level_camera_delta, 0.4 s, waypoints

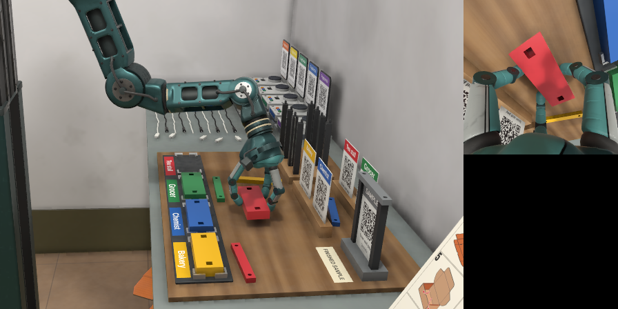R 92 581 1218, 1 100 0, -60 1 80, 62, tips 0 -38 152, 38 22 152, -31 18 151. Base. Camera 633, 2 36 93, 100 -5 0

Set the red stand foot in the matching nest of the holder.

R408467635500499501485t500510497i481489495m510494496 B500500500
